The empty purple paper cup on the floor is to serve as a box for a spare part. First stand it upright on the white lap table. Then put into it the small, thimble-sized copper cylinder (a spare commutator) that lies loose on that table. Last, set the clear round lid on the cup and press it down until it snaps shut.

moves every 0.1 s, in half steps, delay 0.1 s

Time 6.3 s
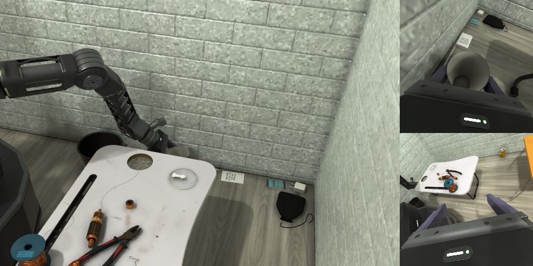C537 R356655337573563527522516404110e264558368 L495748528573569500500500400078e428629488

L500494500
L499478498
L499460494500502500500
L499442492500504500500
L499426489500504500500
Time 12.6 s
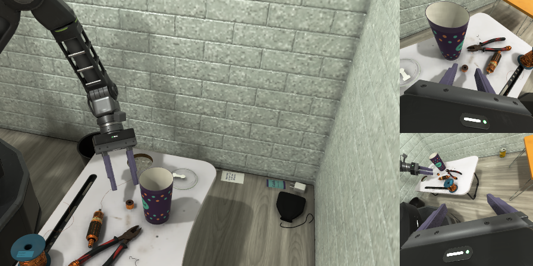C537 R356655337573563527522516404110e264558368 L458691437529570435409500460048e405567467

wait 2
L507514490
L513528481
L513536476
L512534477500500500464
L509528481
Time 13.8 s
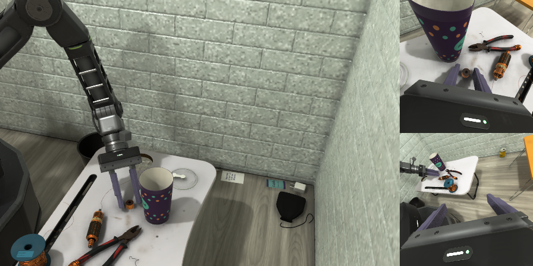C537 R356655337573563527522516404110e264558368 L461702430528570435409499460028e414575465

hold
hold
L500478504504498500500
L497454508508496503500
L495434509511496504500
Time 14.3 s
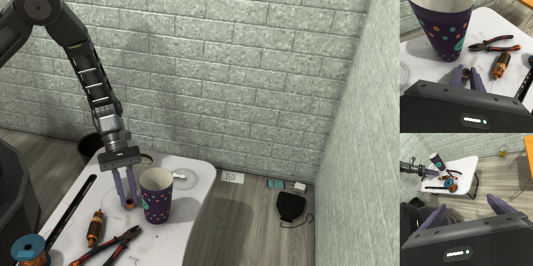C537 R356655337573563527522517404110e264558368 L461699431529572437409500459021e409570465

L494420511513496505500
L492408512515496509500
L493400514516494510500
L497398512518494511500
L501400513521492512500
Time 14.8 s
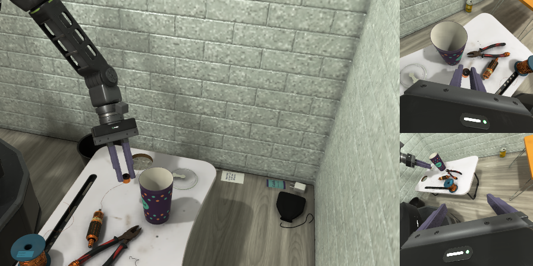C537 R356655337573563527522517404110e264558368 L460675434527581448411500454021e382556470

L515426504526490514500
L530454493530490517500
L541482484531488519500
L547504478531488519500
L550512475528488518500
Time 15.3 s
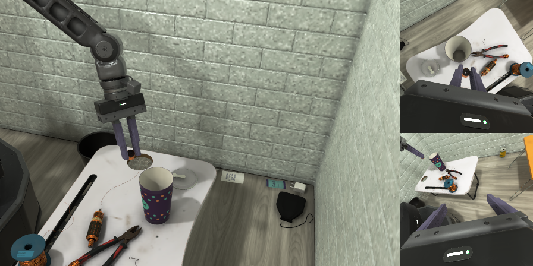C537 R356655337573563527522516404110e264558368 L467661432517595474416500446020e386556466

L548510476527486516500
L540508477525488515500
L533506481519492513500
L525504487514494511500
L516502491510494507500
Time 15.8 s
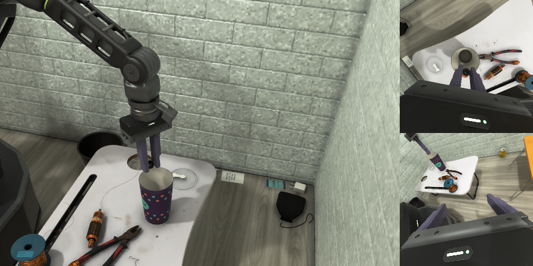C537 R356655337573563527522516404110e264558368 L478664426503600497422500438020e405566457

L507502497505498502500
hold
L498498501500500500500
hold
L500500500
L500518500498500501500
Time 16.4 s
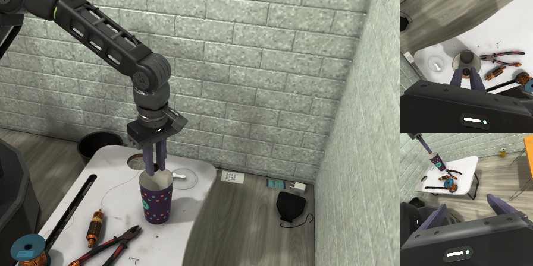C537 R356655337573563527522517404110e264558368 L480664425501600501423501437020e407567456

L500538500
L499556498
L499566498500500500500e526524499
L500576500
L499578503
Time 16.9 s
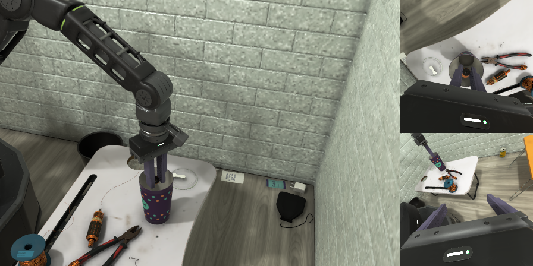C537 R356655337573563527522517404110e264558368 L480679425499600500423500436020e413572455

L498568501
L500554500
L500540500
L498528501500500500511
L498512501
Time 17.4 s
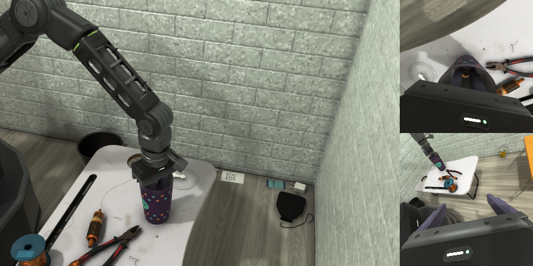C537 R356655337573563527522516404110e264558368 L480695425499600500423500436020e418578453

hold
L500498500
hold
hold
hold
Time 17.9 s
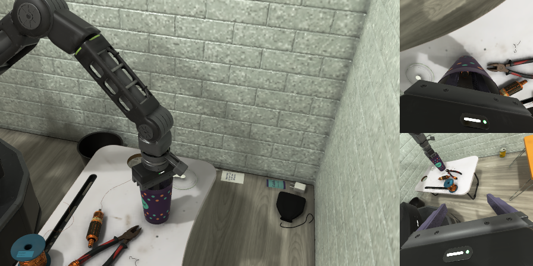C537 R356655337573563527522517404110e264558368 L480696425499600500423500436031e418578453

hold
L498476501
L498454501
L500434500
L500420500
L500408500
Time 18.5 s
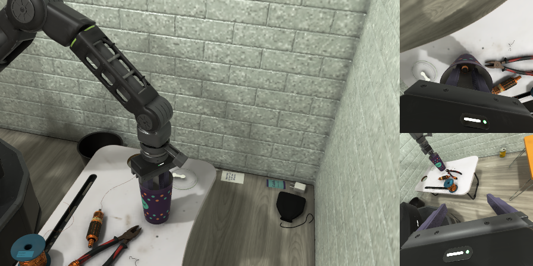C537 R356655337573563527522517404110e264558368 L480685425500600500423500437031e413572454

L501404506497500499500
L504416533490496493500
L507438563483492486540
L509464582478490481540
L510484590477490478540
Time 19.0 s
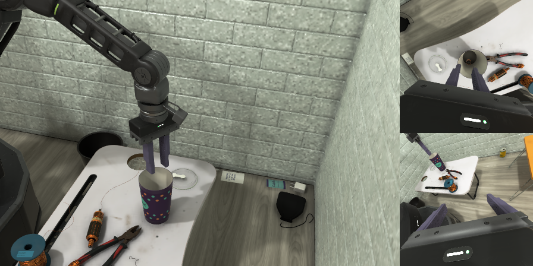C537 R356655337573563527522517404110e264558368 L481664435508599491425500434031e400563463

L514500588476490476540
L514510579476488476540
L514520569476488476540
L515528561476490476540
L516540550478490475540
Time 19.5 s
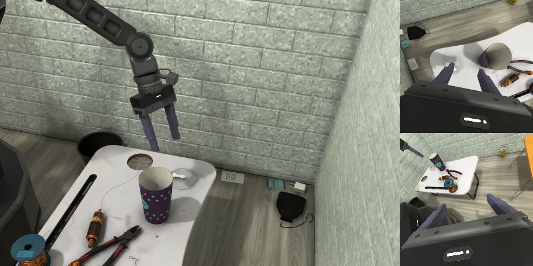C537 R356655337573563527522517404110e264558368 L485667456531590471433499426074e394561468

L517550538479488472500
L520560524479488472500
L519568513481490473500
L517568503485492476500e548544533
L514560498486492480500
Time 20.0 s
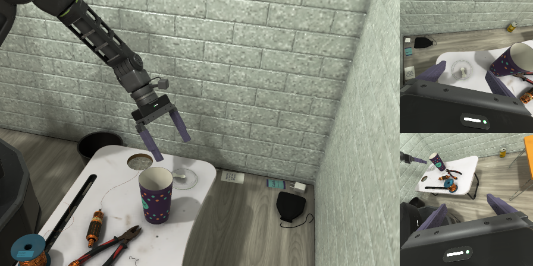C537 R356655337573563527522516404110e264558368 L491683464554574459440499420110e404569475

L510544493488494483500
L507530492492496488500
L504514494497498493500
hold
hold
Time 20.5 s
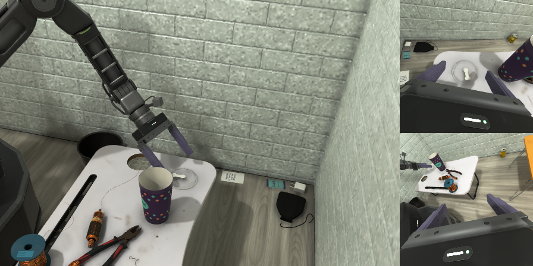C537 R356655337573563527522516404110e264558368 L493693464563564457444500417110e410576478

L499498498
hold
hold
L499498498
hold
L499498498
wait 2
L500498500
L504506498
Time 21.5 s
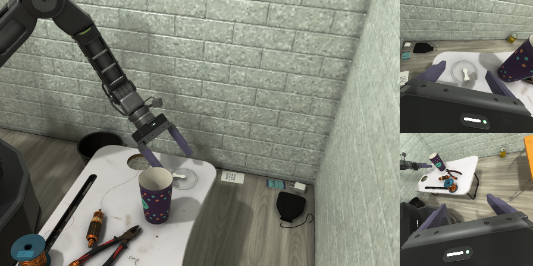C537 R356655337573563527522516404110e264558368 L493693463563564457444500417110e410576478

L512520492
L517528488
L518532487
L517528490
L514518492
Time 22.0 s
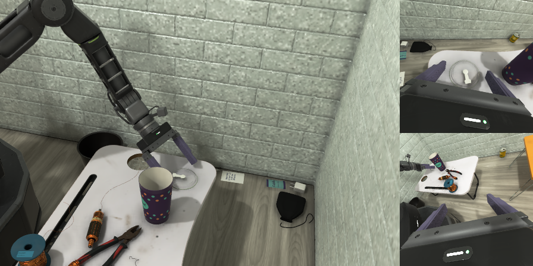C537 R356655337573563527522516404110e264558368 L497701460563564457444500417110e416582479

L508510494500500500472
L504506498
L500502500
hold
hold
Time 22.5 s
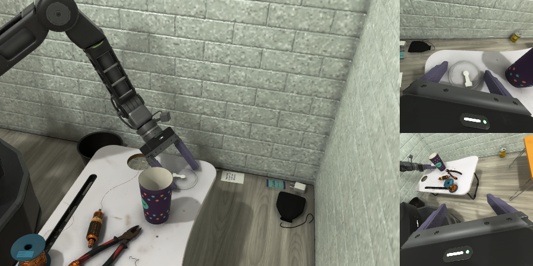C537 R356655337573563527522516404110e264558368 L498702460563564457444500417090e417584479

hold
hold
hold
L500478500500502500500
L499456498500504500500
L498436496500506500500
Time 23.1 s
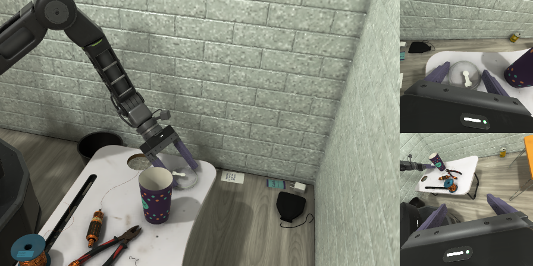C537 R356655337573563527522517404110e264558368 L498698459563564456442500418089e415581478

L498422495500508500500
L495410489500508500500
L491404480500510500500
L486404469498514501500
L483412457498514501500
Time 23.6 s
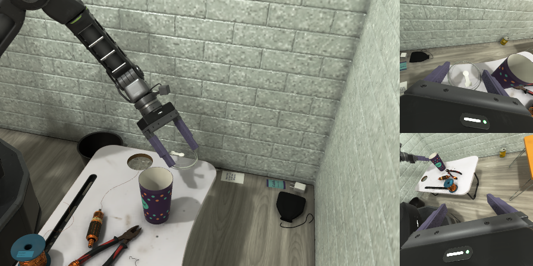C537 R356655337573563527522516404110e264558368 L496674455558564450435500424089e402567473

L474430437500514500500
L466450421500516500500
L464472415500516500500
L463490414500514500500
L467500423498512501500
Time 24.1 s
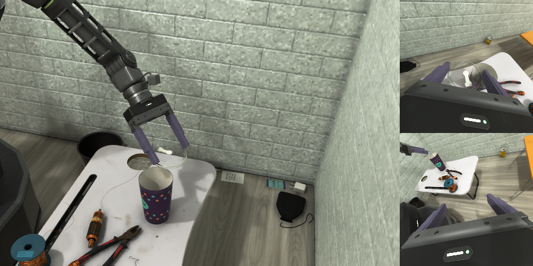C537 R356655337573563527522517404110e264558368 L487663434551565443426500433089e392560468

L471504436500510500500
L479508455
L486508469
L492504486498502501500
L496500495
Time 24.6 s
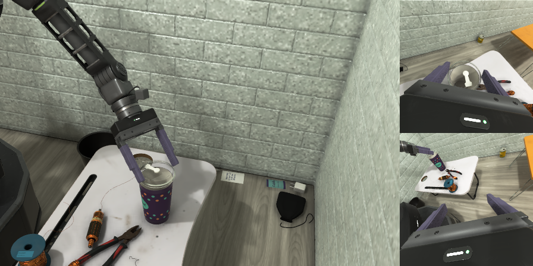C537 R356655337573563527522517404110e264558368 L482665423548564441423500437089e391559467

hold
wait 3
L501498502
L500498504
L499498503
hold
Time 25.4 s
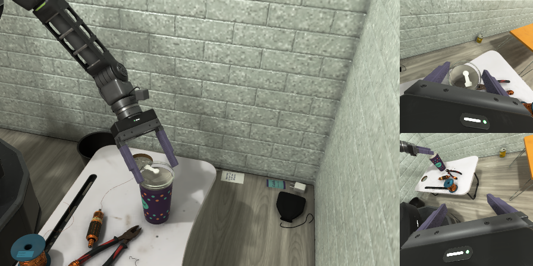C537 R356655337573563527522517404110e264558368 L482665423548564440422499437089e392559467

hold
L498506501
L497512499
L498512501
L498508501
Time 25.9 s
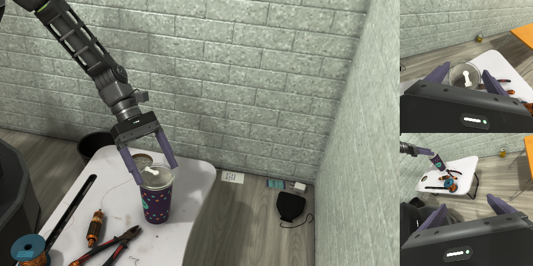C537 R356655337573563527522517404110e264558368 L482667423548564440422499437089e393560467

L498506501
L500506500
L500508500
L498508501
L498512501
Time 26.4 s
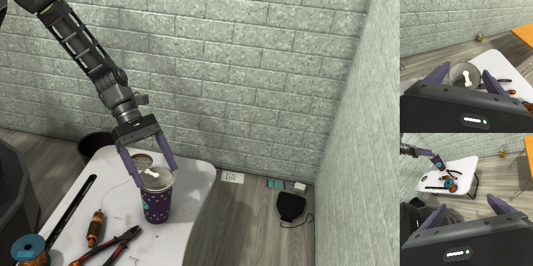C537 R356655337573563527522516404110e264558368 L482668423548564440422499437089e394561468

L498516501
L498518501
L499518503503498501500
L499518503503498501490
hold
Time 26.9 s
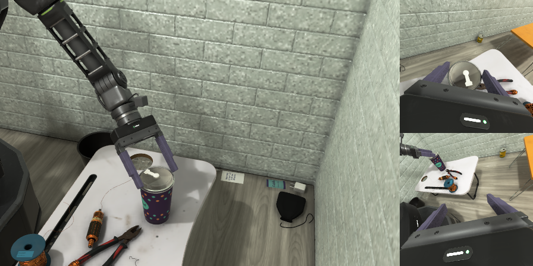C537 R356655337573563527522516404110e264558368 L482669423549563440423500437090e395561468

hold
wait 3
L498506501
L500500500500500500521
L500498500499500498500
hold
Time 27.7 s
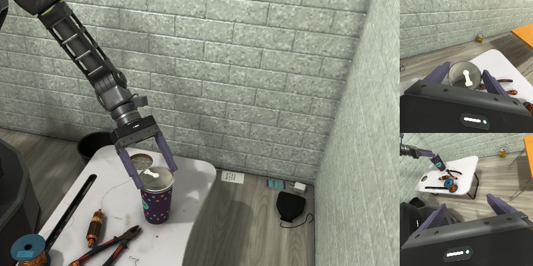C537 R356655337573563527522517404110e264558368 L482669423549563440423500437094e395561468

hold
hold
hold
L498496501
L491482509
L484464518
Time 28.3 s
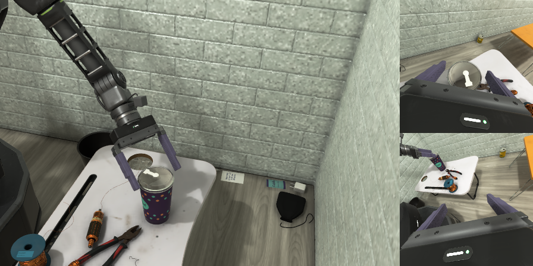C537 R356655337573563527522517404110e264558368 L481668424550563440423500437110e393560468

L478448528
L471440533
L471440533
L473444528
L480456523e460488485
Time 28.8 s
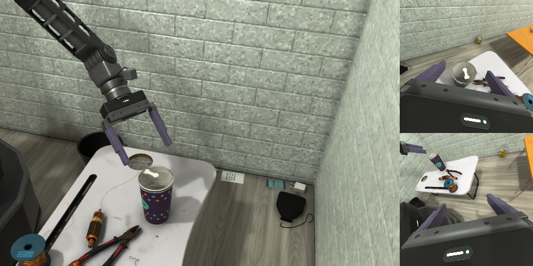C537 R356655337573563527522517404110e264558368 L474653432550563440423501436110e377554466

L488470517
L493484508
L496494502500500500500
hold
hold
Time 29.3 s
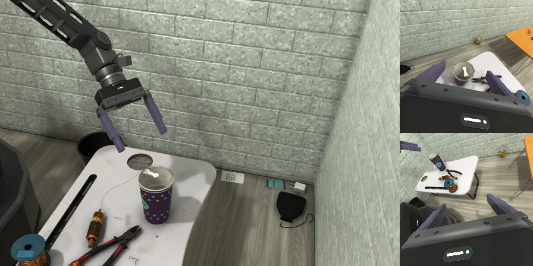C537 R356655337573563527522517404110e264558368 L472649434550563440423501436110e374553464

hold
hold
hold
hold
hold
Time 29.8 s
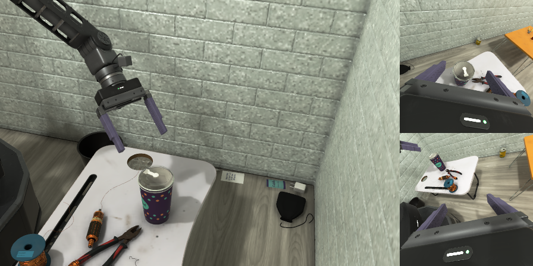C537 R356655337573563527522516404110e264558368 L472649434550563440423501436110e374553464

hold
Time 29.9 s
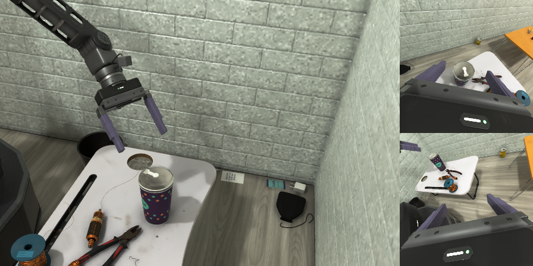C537 R356655337573563527522517404110e264558368 L472649434550563440423501436110e374553464

hold
hold
L500498500
done
